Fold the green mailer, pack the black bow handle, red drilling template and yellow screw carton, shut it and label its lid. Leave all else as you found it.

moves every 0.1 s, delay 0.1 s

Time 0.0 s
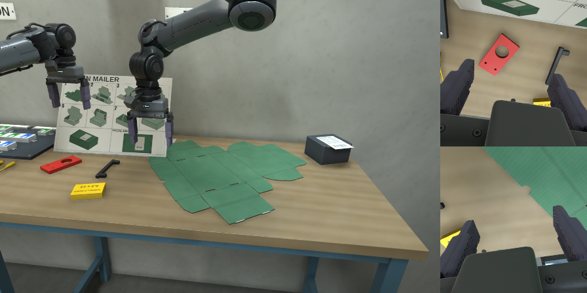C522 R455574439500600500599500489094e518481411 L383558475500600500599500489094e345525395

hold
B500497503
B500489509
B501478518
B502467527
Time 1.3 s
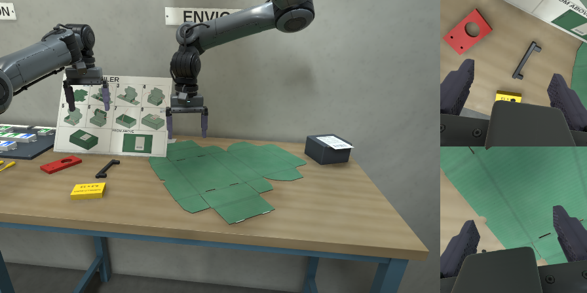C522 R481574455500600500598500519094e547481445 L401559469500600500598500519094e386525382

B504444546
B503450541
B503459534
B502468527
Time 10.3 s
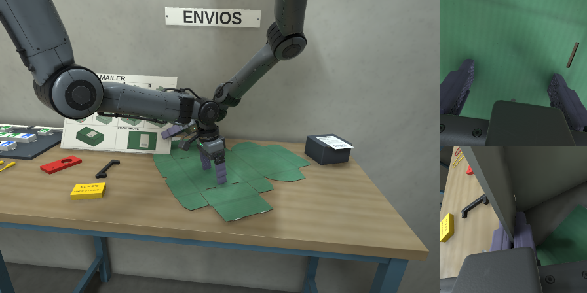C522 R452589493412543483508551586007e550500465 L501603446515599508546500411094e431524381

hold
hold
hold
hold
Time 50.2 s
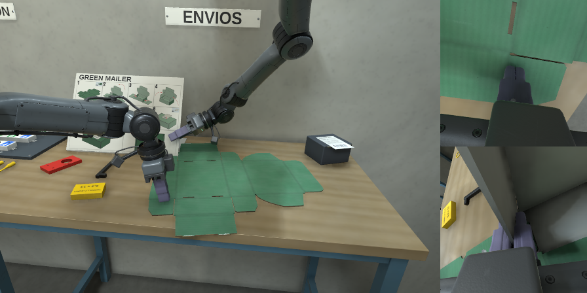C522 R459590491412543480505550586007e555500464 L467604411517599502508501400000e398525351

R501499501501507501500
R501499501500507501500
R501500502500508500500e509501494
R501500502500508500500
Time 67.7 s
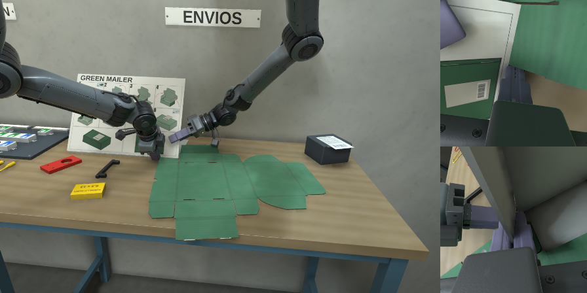C522 R460590486411544486511550586007e561500460 L448604477504586551493551414000e390516390

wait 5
R493499499 L506505496
L507505496
R492499499
L508505495
hold
R491499498 L509505495
hold
hold
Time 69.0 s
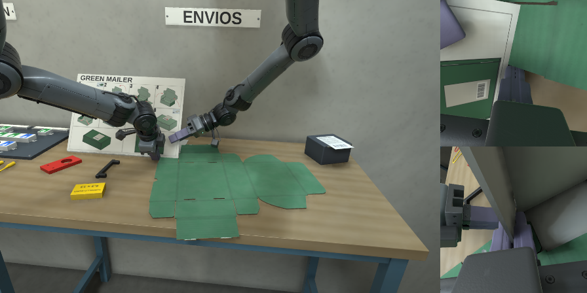C522 R460590487411544486511550586007e561500460 L448604477503586551493551414000e391516390

hold
hold
hold
hold
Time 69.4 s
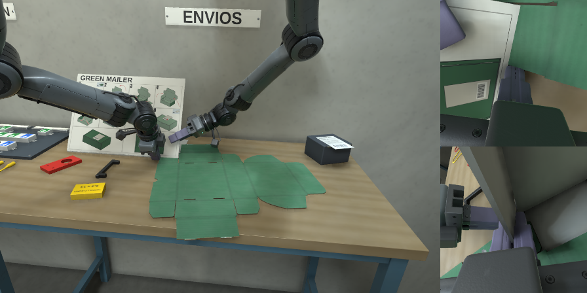C522 R460590487411544486511550586007e561500460 L449604477503586551493551414000e391516390

hold
R490499498 L509505495
hold
hold
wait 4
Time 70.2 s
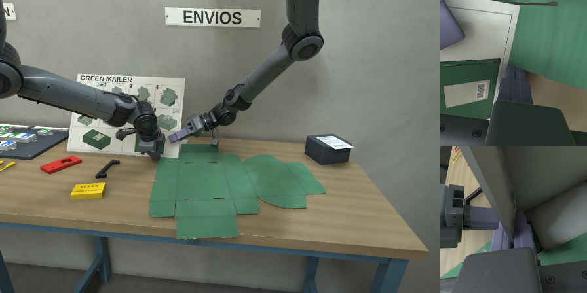C522 R460590487411544486511550586007e561500460 L449604477503586551493551414000e391516390

hold
hold
hold
hold
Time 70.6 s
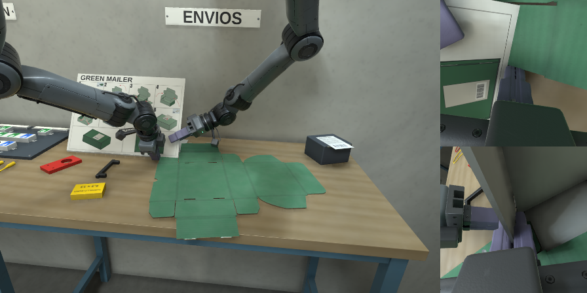C522 R460590487411543486511551586007e561500460 L448603477503586551493551414000e390516390

R489500498
hold
hold
hold
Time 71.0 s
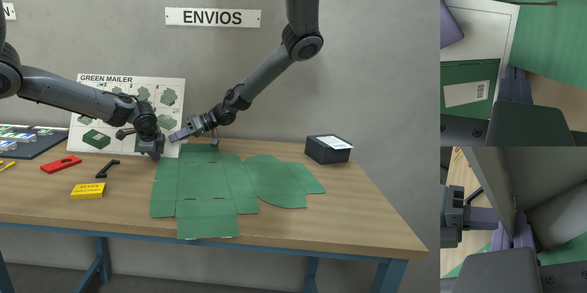C522 R460590487411544486511550586007e561500460 L448603477503586551493551414000e390516390

L510506494
hold
hold
hold
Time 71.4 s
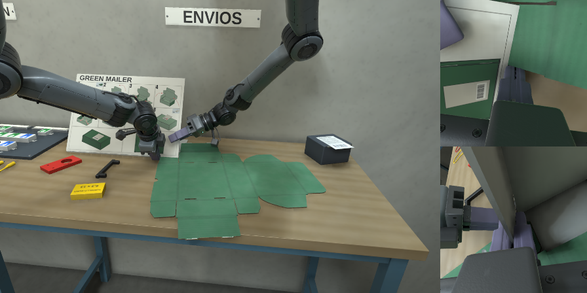C522 R460590487411543486511551586007e561500460 L449603477503586551493551414000e390516390

hold
R489501498
hold
hold
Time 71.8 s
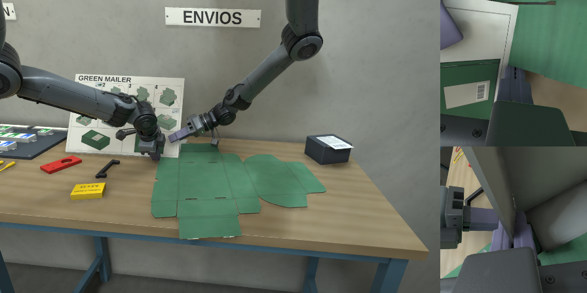C522 R460590487411543486511550586007e560500460 L449603477503586551493551414000e390516390

hold
hold
hold
hold
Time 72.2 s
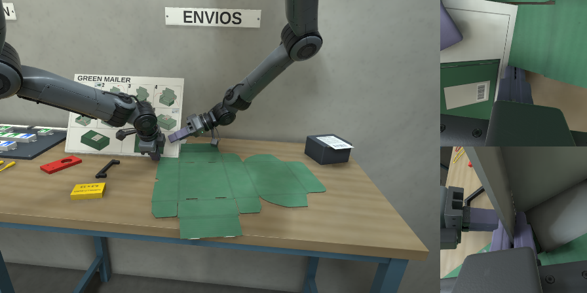C522 R460590487411543486510550586008e560500461 L449603477503586551493551414000e390516390

hold
hold
R489500498 L509506495
hold
hold
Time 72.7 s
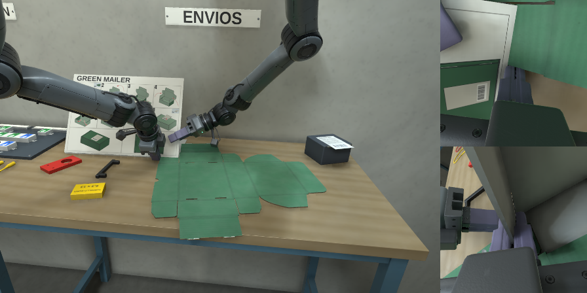C522 R460590487411543486510550586008e560500461 L449603477503586551493551414000e390516390

hold
hold
R489501498
hold
hold
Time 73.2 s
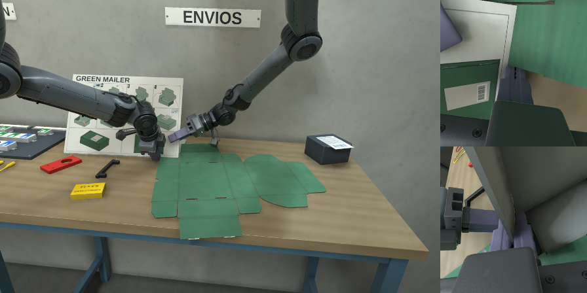C522 R460590487411543486510550586008e560500461 L449603476503586551493551414000e390516390

hold
hold
hold
hold
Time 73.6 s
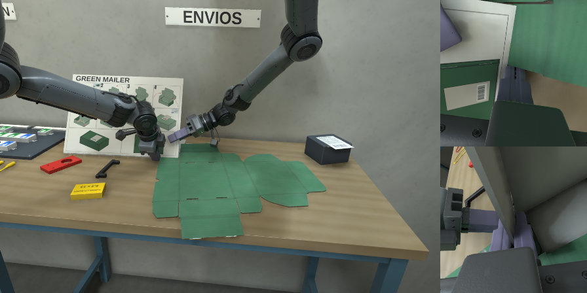C522 R460590487411543486510550586008e560500460 L449603476503586551493551414000e390516390

R490500498
hold
hold
hold
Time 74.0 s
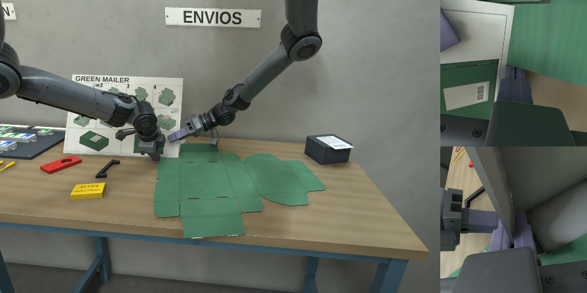C522 R459590487411543486510550586008e560500461 L449603476503586550493551414000e390516390

hold
hold
hold
hold
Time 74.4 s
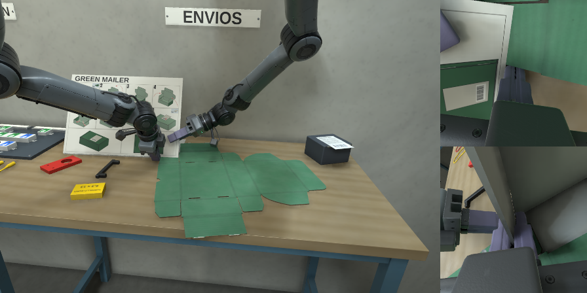C522 R459590487411543486510550586008e560500461 L449603476503586550493550414000e390516390

hold
hold
hold
hold
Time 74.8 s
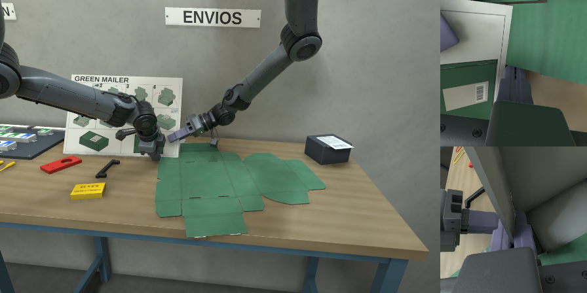C522 R459590487411543486510550586008e560500461 L449603476503586550493550414000e390516390

hold
hold
hold
hold
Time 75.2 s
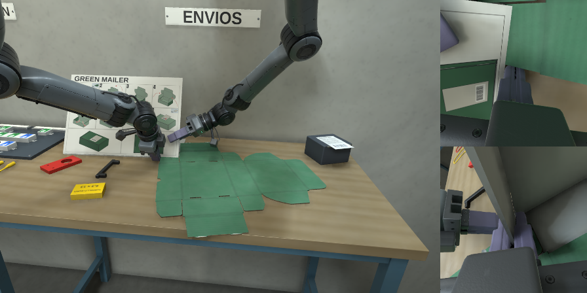C522 R459590487411543486510550586008e560500461 L449604476504586550493550414000e390516390

hold
hold
hold
hold
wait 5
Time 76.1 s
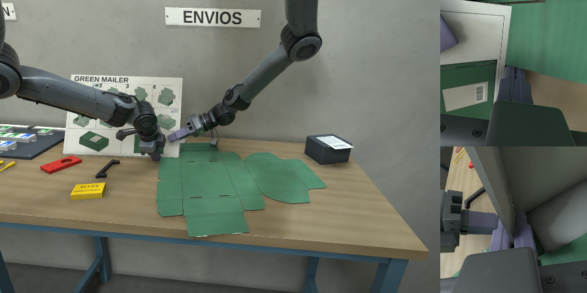C522 R459590487411543486510550586008e560500461 L449604476504586550493550414000e390517390

hold
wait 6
R494501496 L506505499
R496501496 L504505499
R499501496 L503505499
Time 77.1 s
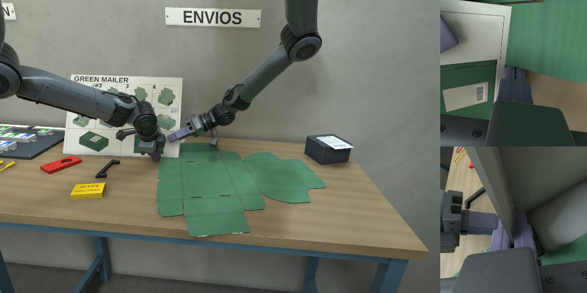C522 R459590487411543486510550586008e560501460 L449604476504586550493550414000e390517390

R501501496 L501505500
hold
hold
R499501498
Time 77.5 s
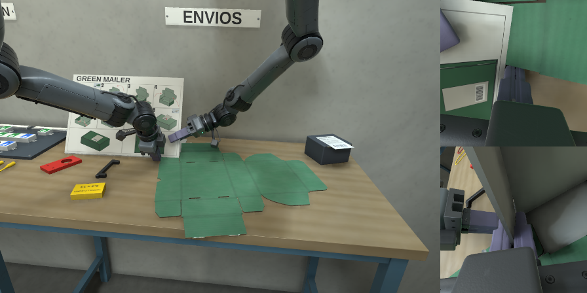C522 R460590486410542486510550586008e560501460 L450604476505586550492550414000e390516390

hold
L501505497
hold
hold
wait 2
